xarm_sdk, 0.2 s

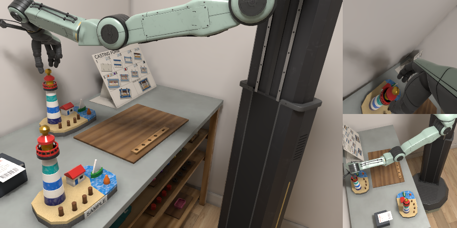R 490 -656 287, 0 0 -100, -67 -74 0, 69, tips 19 12 149, 31 100 150, 9 100 150, -13 49 79. Base. Camera 692 549 634, -51 -74 -43, -84 54 6
arm.set_servo_cartesian([490.2, -656.4, 286.9, 179.8, 0.1, -42.4])
arm.set_gripper_position(509)
arm.move_thumb(19.0, 12.0, 148.8)
arm.move_index(31.0, 100.2, 150.2)
arm.move_middle(8.6, 100.1, 150.1)
arm.move_ring(-13.3, 48.8, 79.4)
base.move(0.0, 0.0, 0.0)

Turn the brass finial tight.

arm.set_servo_cartesian([487.2, -657.5, 319.3, 179.6, -0.6, -42.4])
arm.set_gripper_position(511)
arm.move_thumb(19.1, 11.7, 148.7)
arm.move_index(31.0, 99.6, 150.2)
arm.move_middle(8.6, 99.7, 150.1)
arm.move_ring(-13.2, 49.0, 78.9)
base.move(-0.1, 0.0, 0.0)
